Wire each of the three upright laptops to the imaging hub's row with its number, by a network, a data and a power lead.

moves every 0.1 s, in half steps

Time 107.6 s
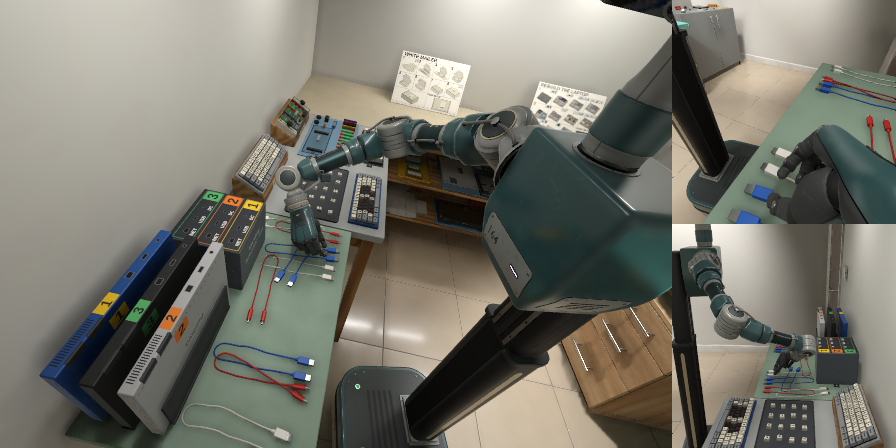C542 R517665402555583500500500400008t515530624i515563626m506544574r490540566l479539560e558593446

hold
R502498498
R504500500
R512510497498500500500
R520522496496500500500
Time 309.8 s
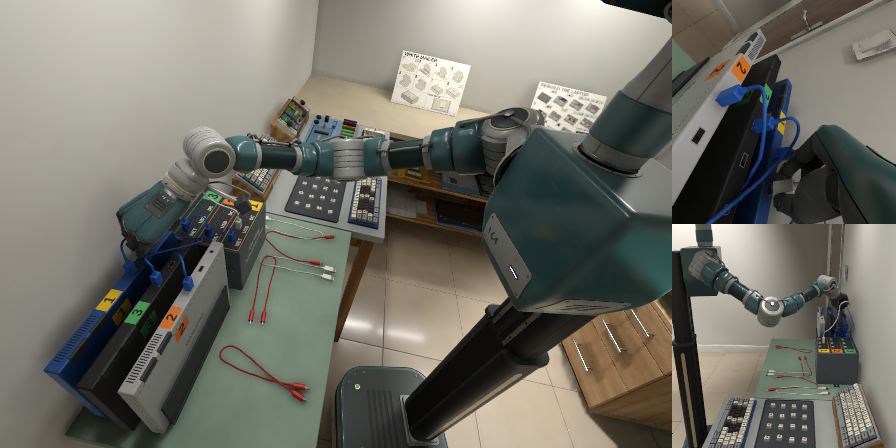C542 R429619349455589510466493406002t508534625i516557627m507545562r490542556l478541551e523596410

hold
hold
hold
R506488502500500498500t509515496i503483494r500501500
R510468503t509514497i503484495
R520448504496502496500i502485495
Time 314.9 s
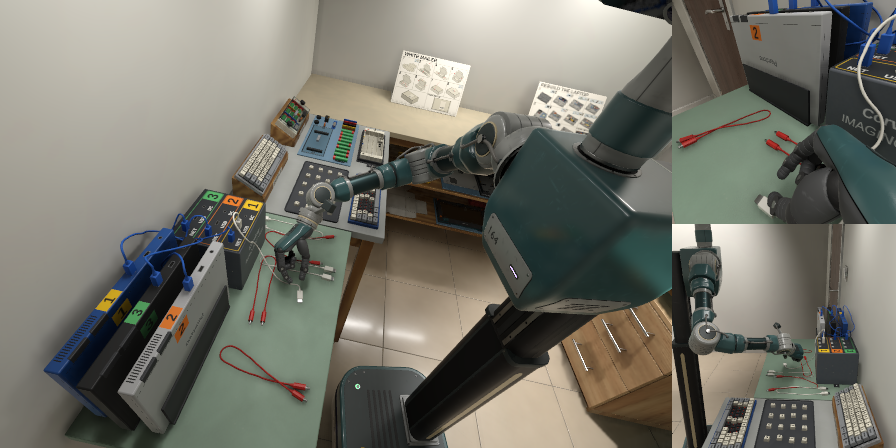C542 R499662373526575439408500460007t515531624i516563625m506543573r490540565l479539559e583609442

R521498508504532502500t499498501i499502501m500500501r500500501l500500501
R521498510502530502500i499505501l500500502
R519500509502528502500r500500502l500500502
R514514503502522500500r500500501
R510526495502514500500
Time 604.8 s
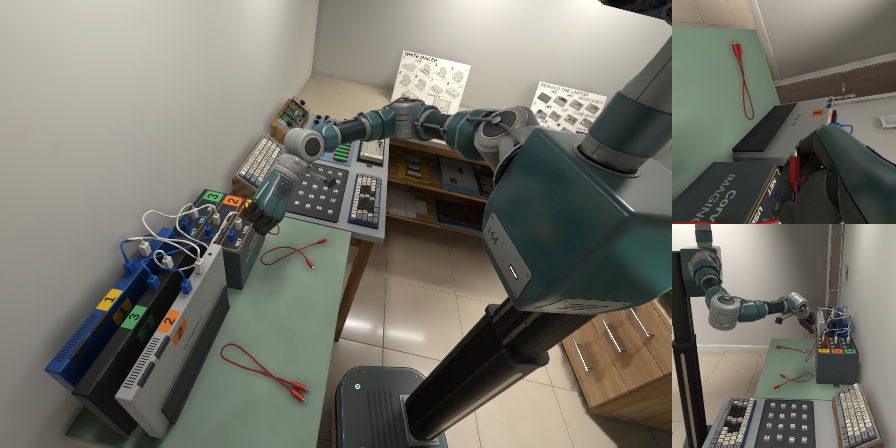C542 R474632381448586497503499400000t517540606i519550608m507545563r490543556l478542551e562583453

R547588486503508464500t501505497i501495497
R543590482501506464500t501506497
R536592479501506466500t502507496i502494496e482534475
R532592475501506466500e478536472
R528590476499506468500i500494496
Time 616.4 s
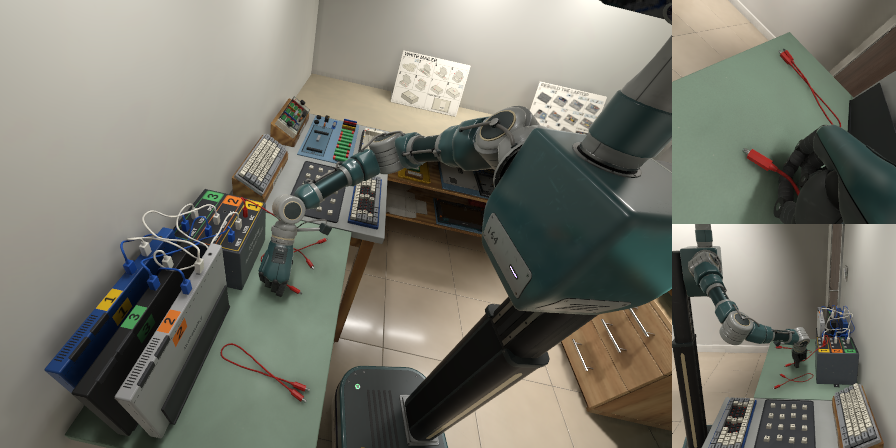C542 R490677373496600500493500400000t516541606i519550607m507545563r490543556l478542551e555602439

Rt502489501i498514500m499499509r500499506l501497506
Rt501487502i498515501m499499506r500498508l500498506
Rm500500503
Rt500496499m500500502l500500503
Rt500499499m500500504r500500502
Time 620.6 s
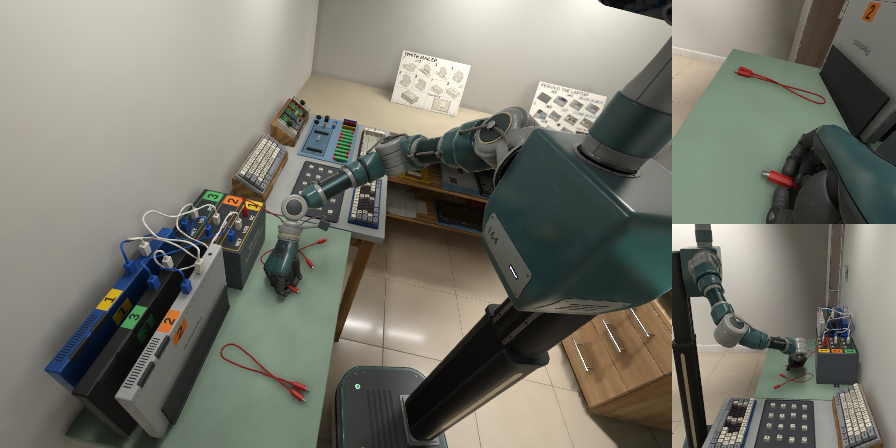C542 R498678373529593476452492412005t518532606i518560608m506543574r490540566l478539560e560603440

Rt499502500i500495500
Rt500503500i501494499
Rt500499500i501498499
Rt500502499i501497498m500500498r500500498l500501499
Rt500504498i501495497m500500497r500500497l501500497
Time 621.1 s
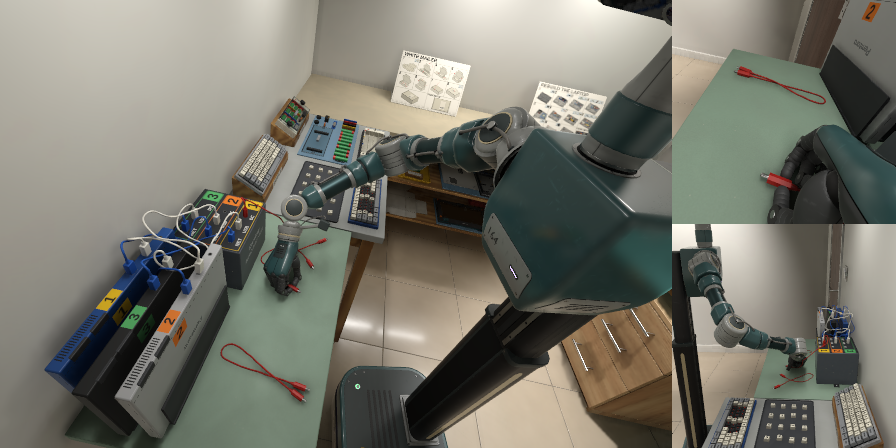C542 R498678373529593476452492412002t518533606i519556608m506543574r490540566l478539559e560604440

Rt500506498i500495497m500500497l501501497
Rt500506498i501494497m500500497r500500497
Ri501493497m500500497r500500497l501500498
Rm500500497l500500498
Rm500500497r500500497l500500498
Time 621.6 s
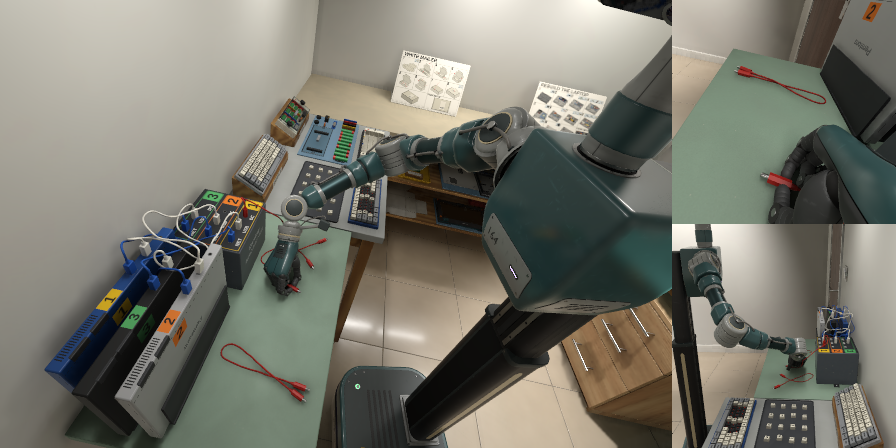C542 R498678373529593476453492412000t518534606i519556608m506543569r491540561l479539555e560604440

R502490498500498502500t501509496i502491495m500500497l500500498
R500474498502498506500t501510495i502490494m500500497r499500497l500501498
R498454496505498510500t501509496i502491495m500500497l500501498
R498442494507496515500t501506498i501494497r500501498l500501498
R496432494510494523500t501505498i501495498m500501498
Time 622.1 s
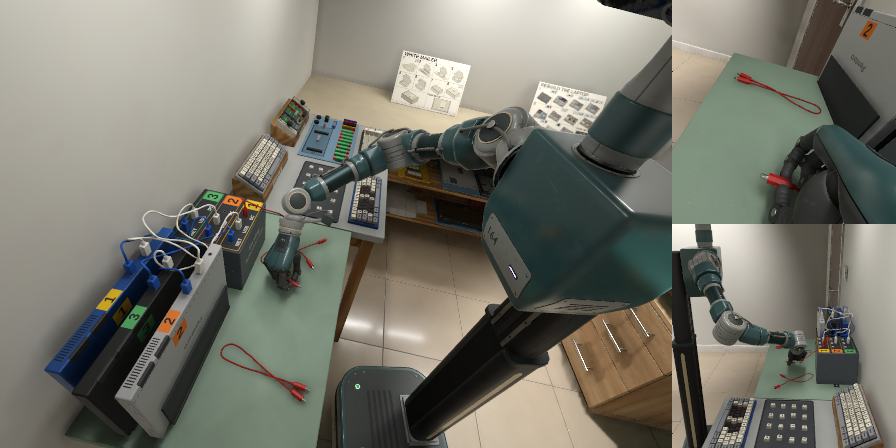C542 R497670373523595480455492411000t518534606i520555608m506543564r490540558l478541552e561599444

R489422493510492529500r500501499l500501499
R485412491511490531500m500502499r499501499
R481410489511490531500t500505498r499502499
R477410490511490533500e495458518
R473410488511488533500
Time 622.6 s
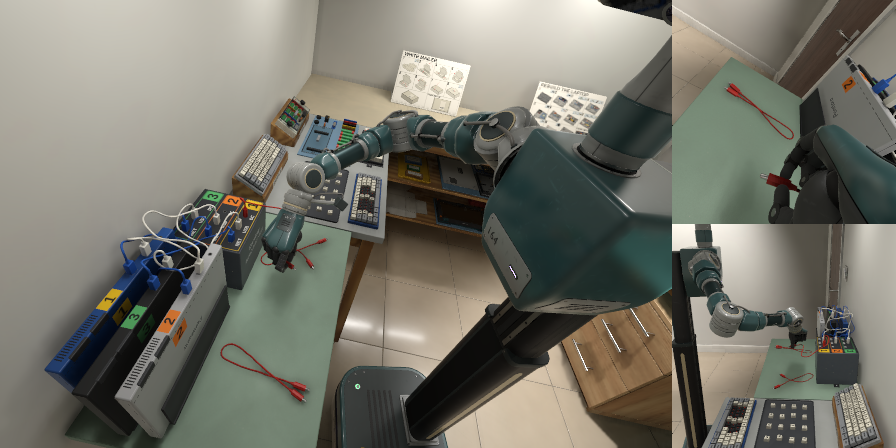C542 R491648372497600491465490407001t518534606i519556609m506545563r490542556l478542551e561589450

R467410489511488533500
R463410489511486533500
R459412489509486535500
R453412490507486536500
R449414490507486534500
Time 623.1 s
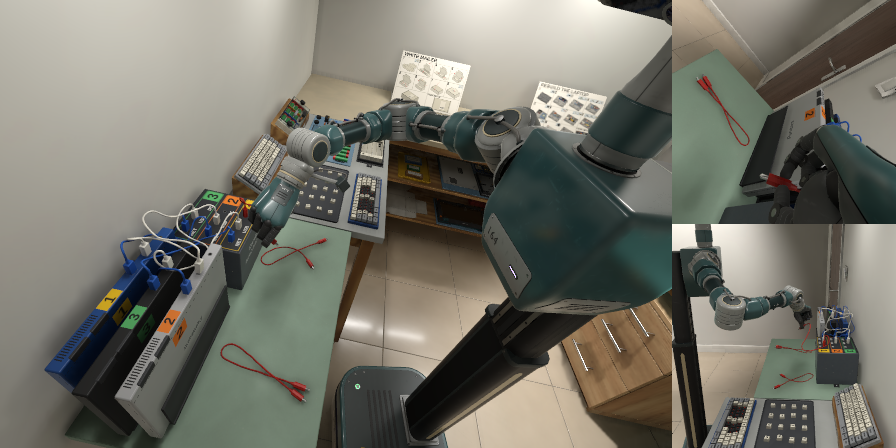C542 R480625370467594497480490403001t518534606i519556609m506545563r490543556l478542551e557583451

R445416488507484534500
R439422487507484534500
R435426487505486534500
R433432487505486536500
R429438488503484536500
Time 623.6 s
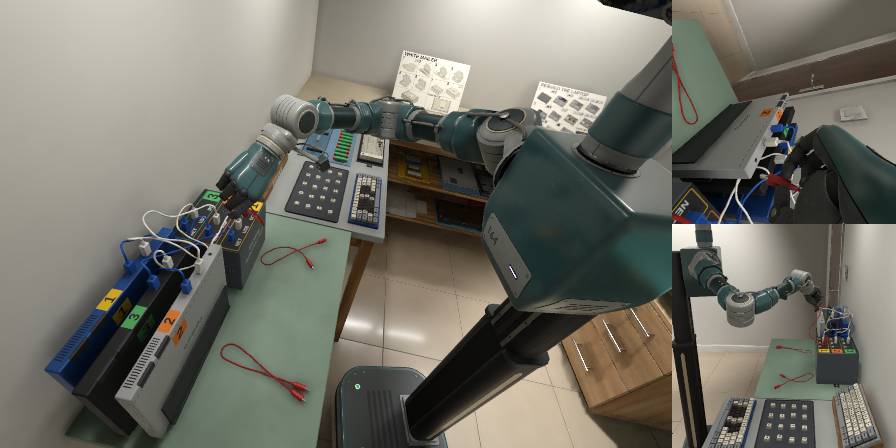C542 R462604367440580496496492400001t518534606i519556609m506545563r490543556l478542551e549582446

R427448486503484536500
R424458484501486536500
R424470484501486536500e468510471
R424482484501488536500
R426498484499488536500
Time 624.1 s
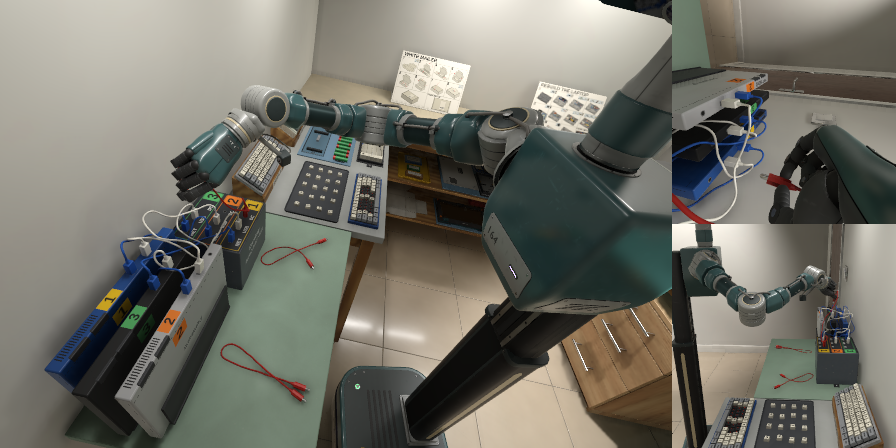C542 R440593364419558487512494401001t518534606i519556609m506545563r490543556l478542551e539585438

R432518483499490534500t501506497i501493496
R447534486498492530500
R465548489500494522500
R481542493499498514500t500506498i501494497
R496522494
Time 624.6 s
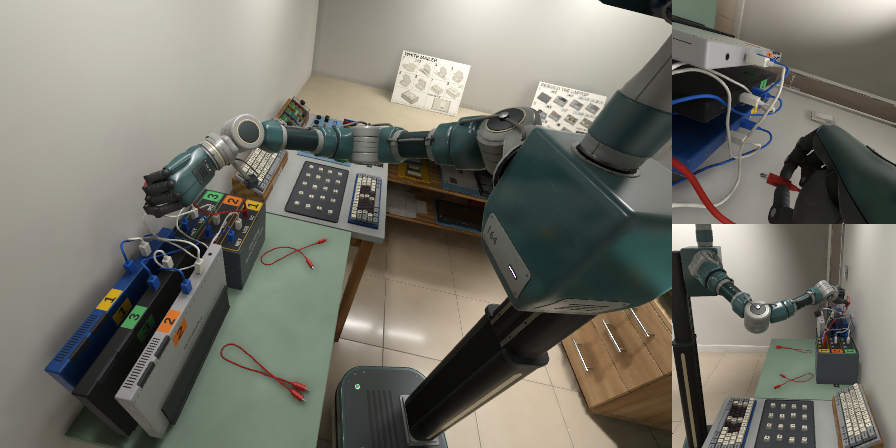C542 R427601361410538481520497402001t518534606i519555609m506545563r490543556l478542551e536595429

hold
hold
hold
hold
R502518498
R502538498
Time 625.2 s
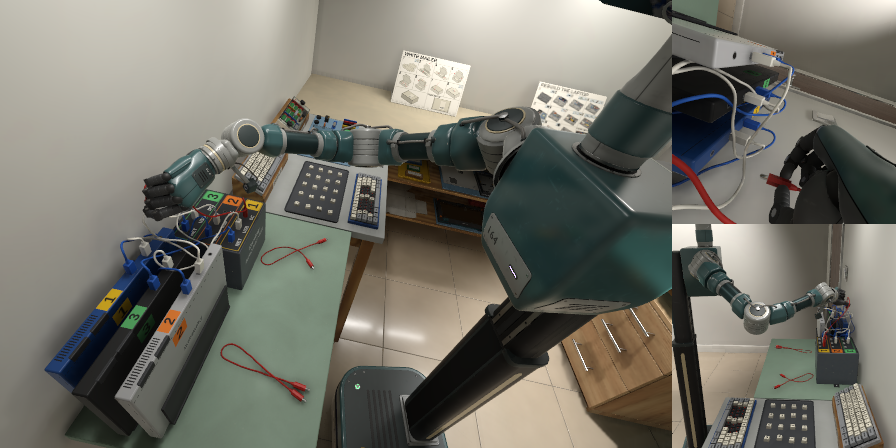C542 R427603361409537481519497402001t517534607i519555609m506545563r490543556l478542551e537596429

R502548498498500500500
R502542498
R504534498498500498500
R504526498
R502520498500500500500
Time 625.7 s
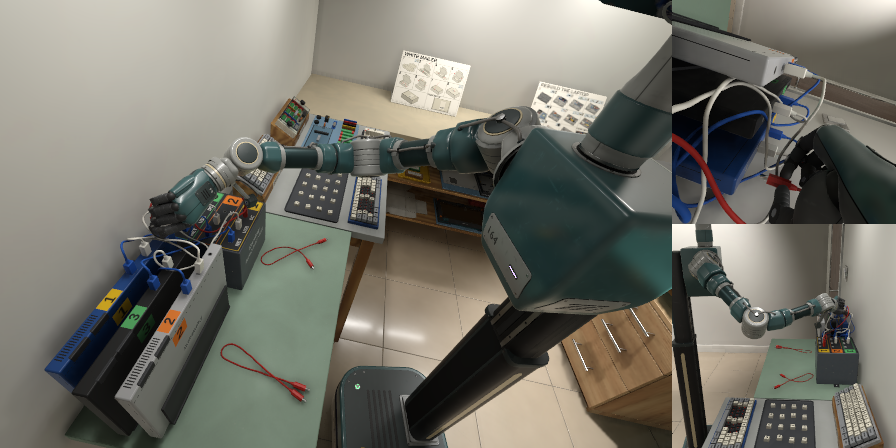C542 R427614360410538480519495402001t517534607i519555609m506545563r490543556l478542551e539602426

R502514498
hold
hold
R504498498
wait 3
R504502496
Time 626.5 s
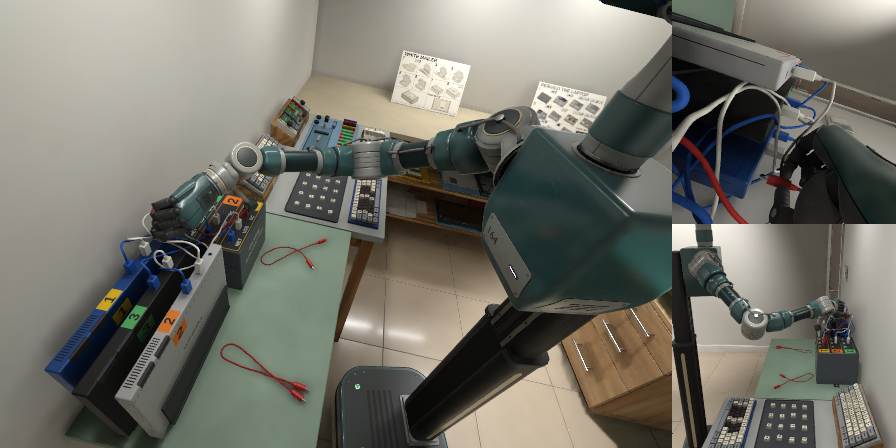C542 R427616360409538480519495402001t517534607i519555609m506545563r490543556l478542551e539603426

R505504494t501505498m500499501
R504504494
R504504496i500495497r500500501l501500501
R504506498t500505498m500500501
R504506498i501495497
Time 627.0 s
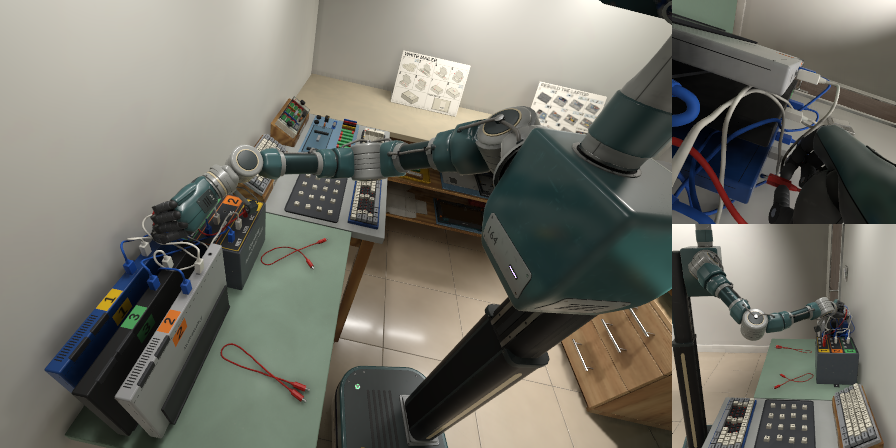C542 R427617360409538480519495402001t518534607i519555609m506545564r490543557l479542552e539604425

R502506498
R502506498500500498500
R502504498503498490500e488484505
R502502498505498482500t501506497i501494496
R500500500506500475500i501493496m500500499r500500499
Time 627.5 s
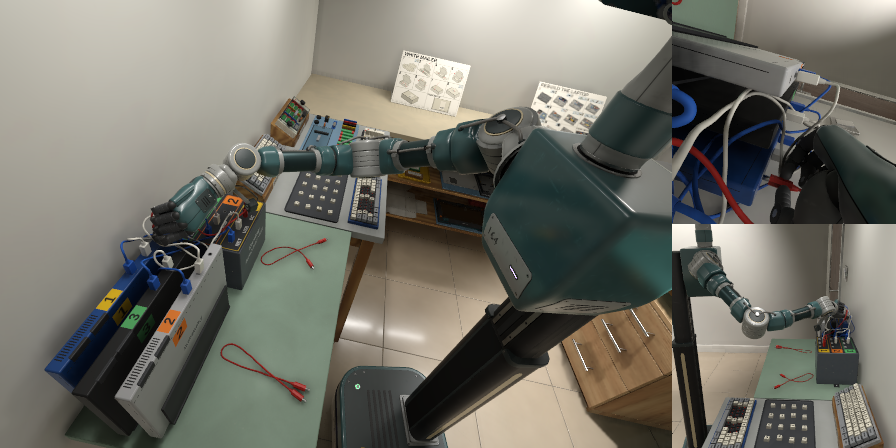C542 R427618360412544480520495402001t516534607i519556609m506545564r490543557l479542552e537601426

R502500500506500475500t502507497i501492496l500500499
Ri501493496
R504500498502500494500t501506498i501494497m500500499r500501499
Rt502506497i502493496
R502500498t502507497i502492496
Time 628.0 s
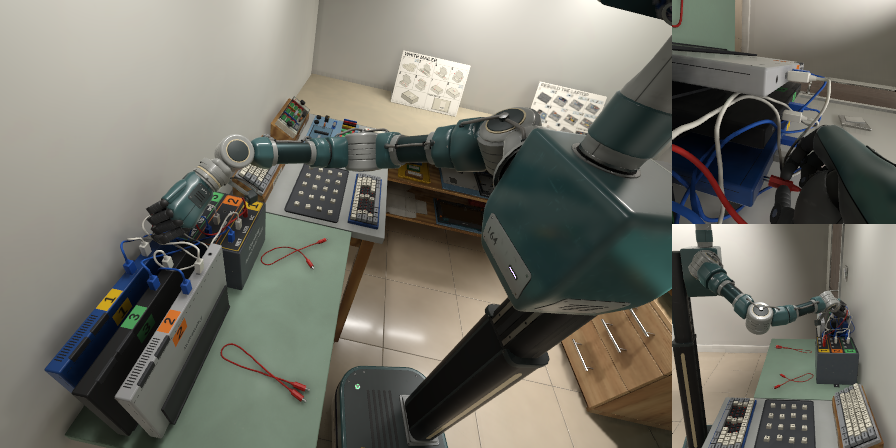C542 R427619360418554481519495402001t517534607i519556609m506545563r490543556l478542551e534597426

Rt502510495i502490494
R504502498500500498500t502514493i502486491
R504502498502498496500t502515492i502485490
R506504498
R506506498
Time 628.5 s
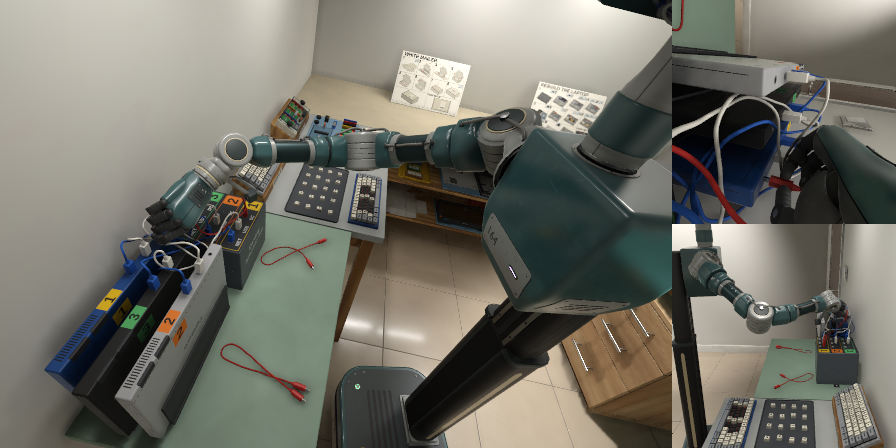C542 R427619360419556481520495402000t516535606i519556609m506545563r490543556l478542551e534597426

R504510498
R502512500
R502512498
R502514498
R502514498
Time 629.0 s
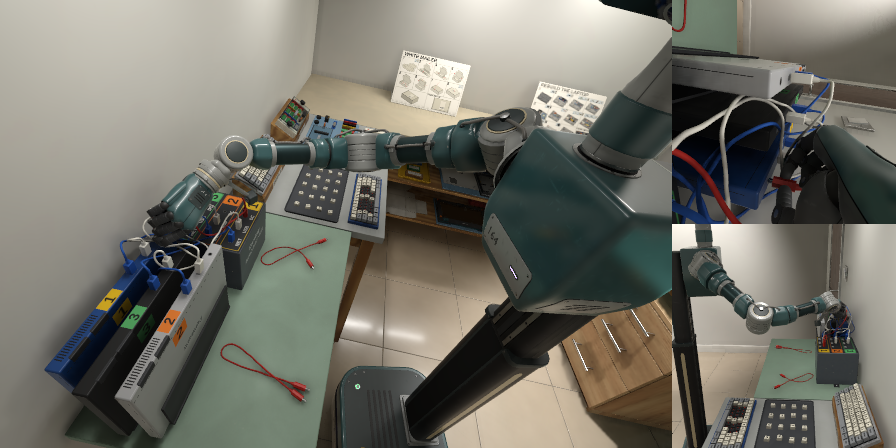C542 R427620360419556481520495402000t515535606i519556609m506545563r490543556l478542551e534597425

R502514496
R504512496
R506512496
hold
R506512498
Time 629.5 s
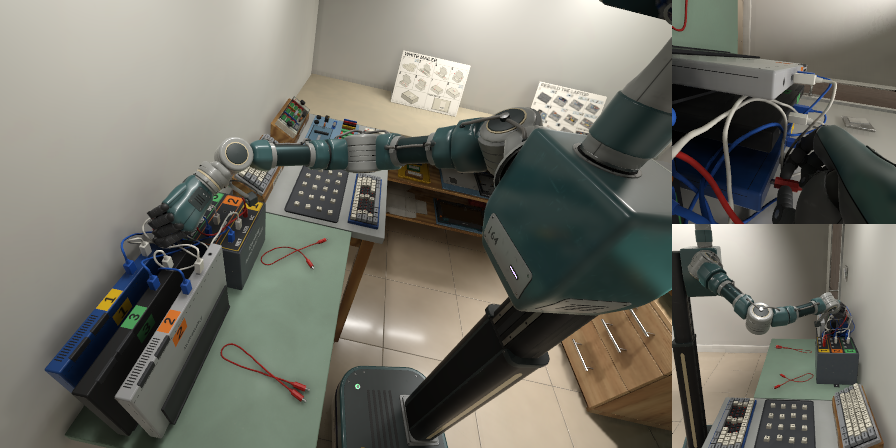C542 R428621360419556481520495402000t514535606i519556609m506545563r490543556l478542551e534598425

hold
R506512500
hold
R504510500
R502504500
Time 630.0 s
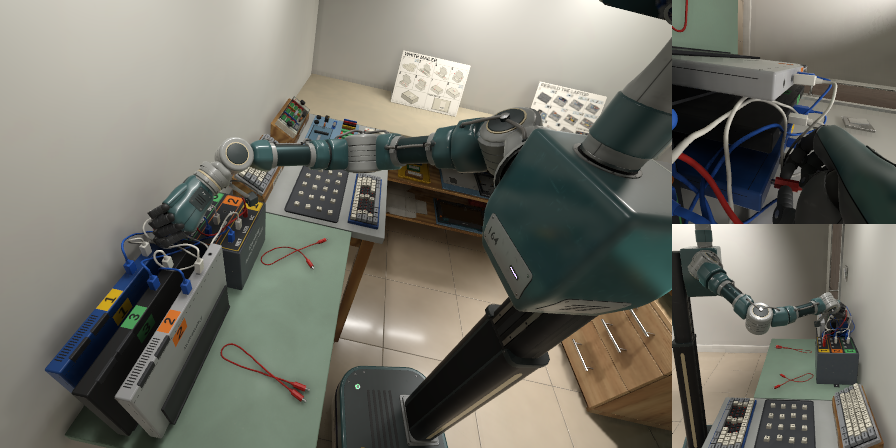C542 R428621360419556481520495402000t514535606i519556609m506545563r490543556l478542551e534598425

R502498500
hold
hold
R504498498500502498500t504513493i503486491
R502498498502502494500t504510495i502489493
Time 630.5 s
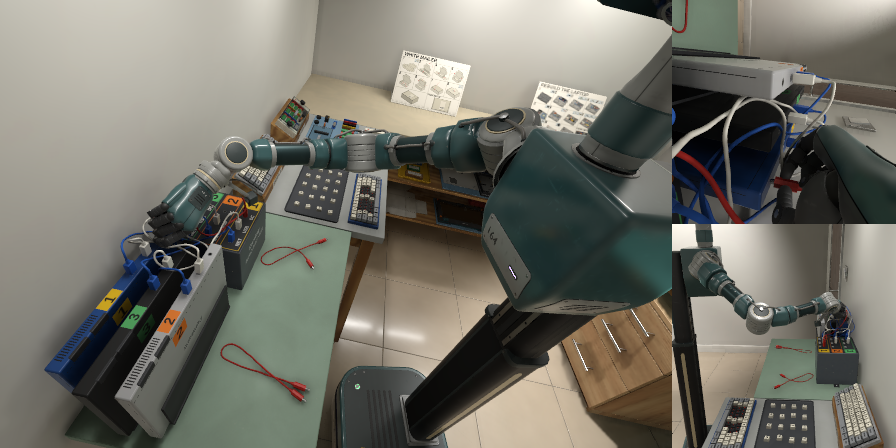C542 R428621360420557481519495402000t515535606i518556609m506545563r490543556l478542551e534597425

R500494498505504486500t503508497i502491495
R500488496506506475500t502505498i501494496
R498482496506508471500t502503499i501496498m500500501r500500501l500500501
R498478498508508469500m500500503r500499502l500499502
R500476498508508469500m500499504r500499503
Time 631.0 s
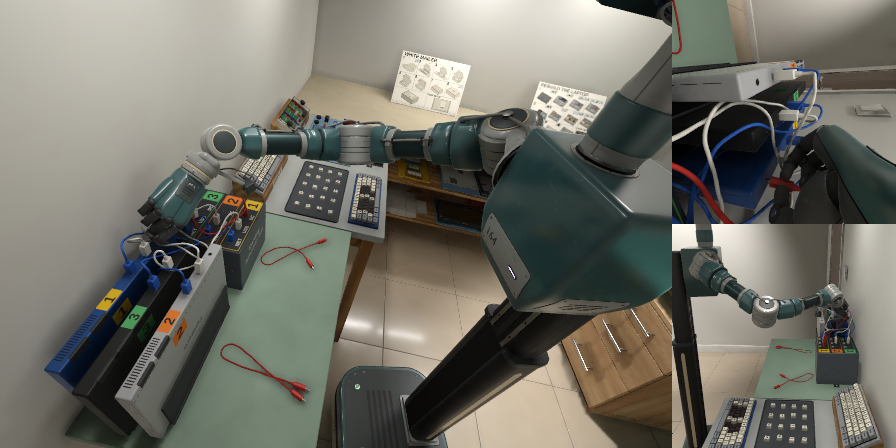C542 R427619360433573488513496401001t518534607i519556609m506545564r490543557l478541552e528590423

R500478498508510469500r500499503l501499502
R498482498510510469500t500503498m500500503l501499502e464456475
R498486498508508471500i500496498r500499502l501499502
R500490498505504482500m500500502r500499502l500500502
Rm500500502l500500502
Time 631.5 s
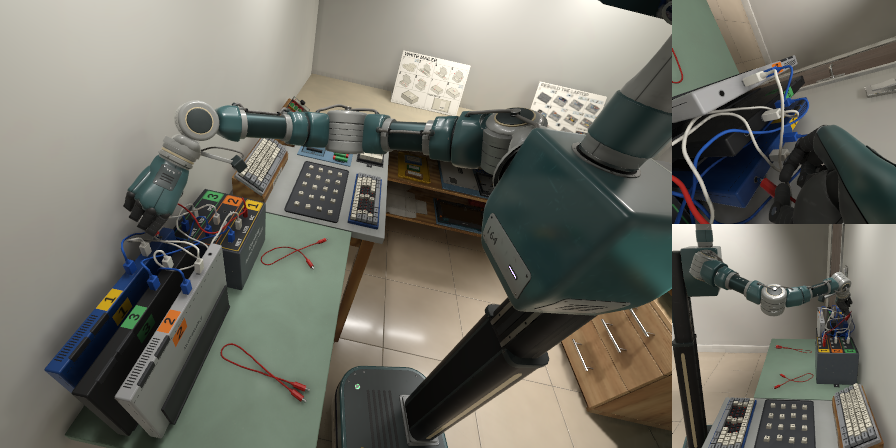C542 R427616360453588497506500400000t518536606i519552608m506544568r490541561l479540555e520581418

Rt500501500r500500502
Rm500500502
Rr500500501
Rl501500501
hold
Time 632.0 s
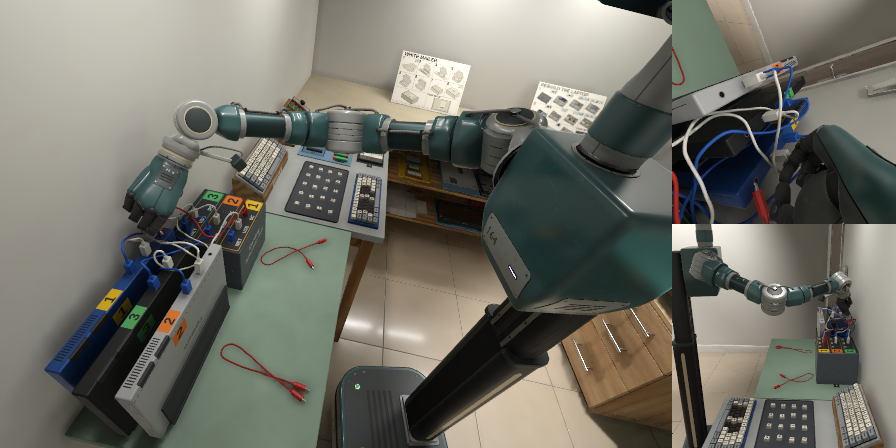C542 R427616360453588497506500400000t518537606i519552608m506544571r490541563l479540557e520581418

R504500500496506504500i500501500m500500501r500500501
R508498503489514509500t499497500i499505500m500500502r500500502l500499501
R513496507483520511500t499494501i498510500m500500502l500500502
R513496507479524514500t499493501i498510500m500500502r500500502l500500502
R510498505479524514500i499507500m500500502l500500501
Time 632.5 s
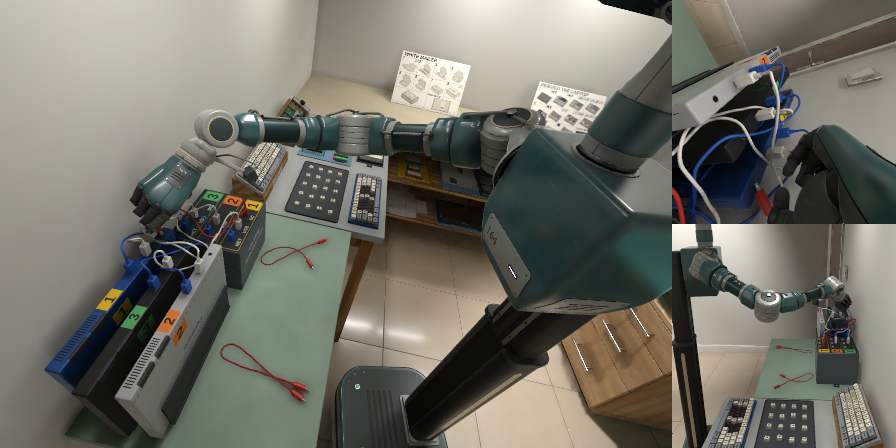C542 R429615362445583494491487401007t517531606i518562608m506544573r490541565l479540559e526586425

R510500503479522514500t500498500r500499501
R508500505479522514500
R507500507479524514500
R506502505481524514500
R504504506481524514500
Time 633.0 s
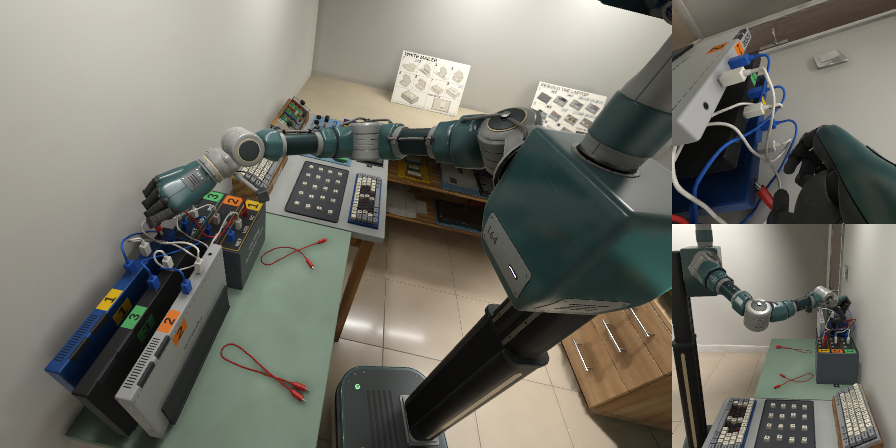C542 R429616364434575493473467409009t517530606i518564608m506544574r490540566l479539559e536592431

R504506506479522514500
R502508506479522514500
R500508506481522514500
R500506504481524514500
R500506504485518509500
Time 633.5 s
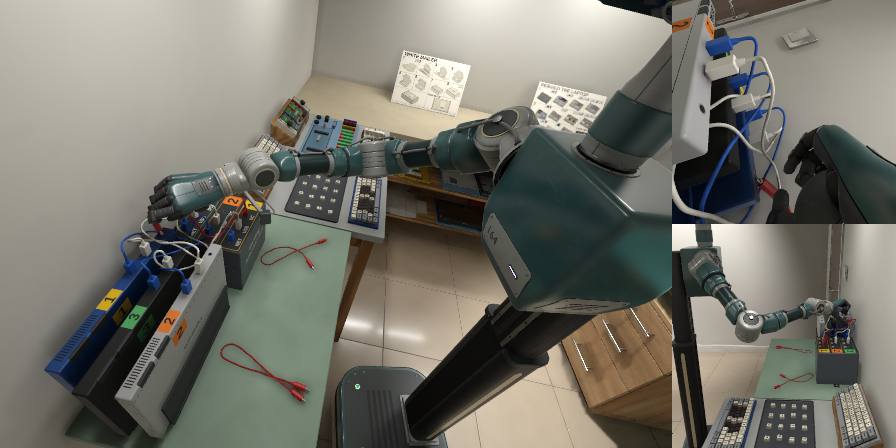C542 R429617366424565494461448424009t517530606i518564608m506544574r490540566l479539559e544604430

R502504502492510505500
hold
hold
hold
R494504495500498502500
R486510495500496502500
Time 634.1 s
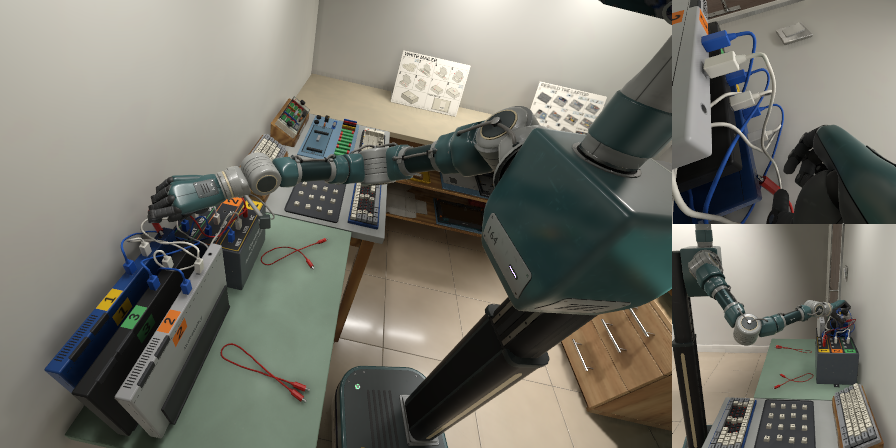C542 R428618367423564495460446426009t517530606i518564608m506544574r490540566l479539559e546607428

R482514497502496500500
R482514501502496500500
R486512501
R490508501
R496504496
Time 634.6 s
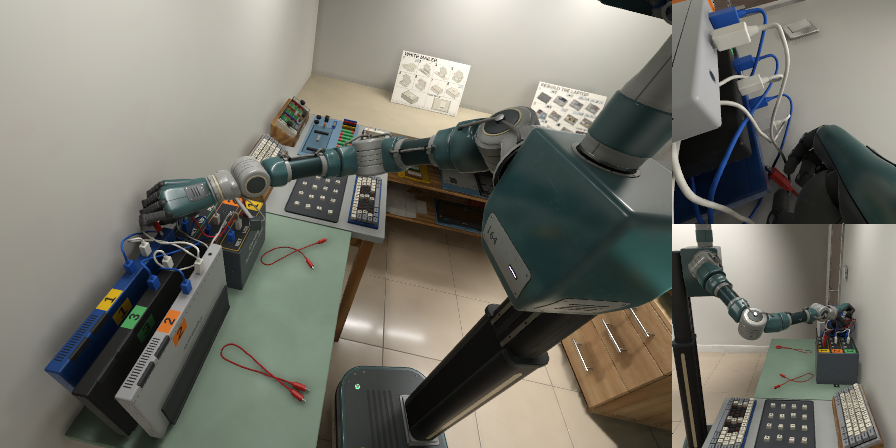C542 R423622367423564493462447424009t517530606i518564608m506544574r490540566l479539559e541601429

hold
hold
hold
hold
hold
R506498496
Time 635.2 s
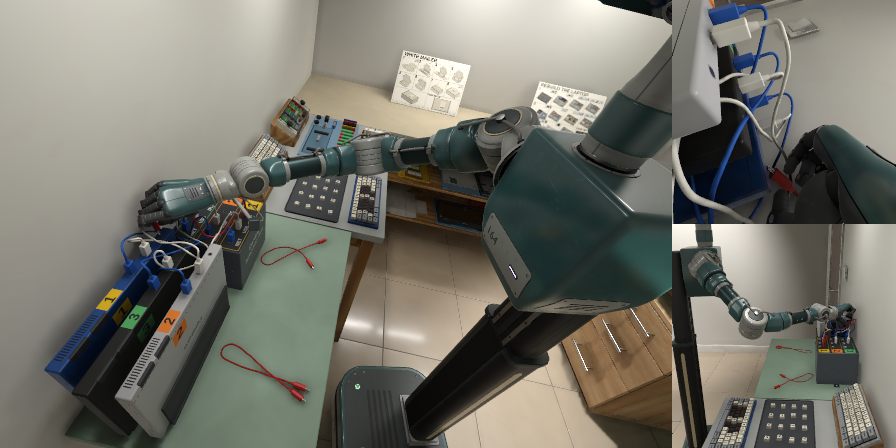C542 R423622367423564493462446424009t517530606i518564608m506544574r490540566l479539559e540601429

hold
R506498496
hold
hold
R502498496
R500500496
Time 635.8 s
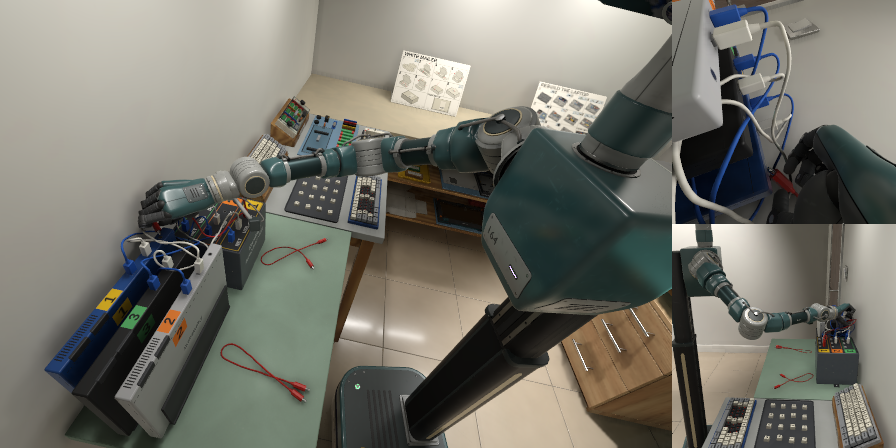C542 R423622367423564493462446424009t517530606i518564608m506544574r490540566l479539559e540601429

hold
hold
hold
hold
hold
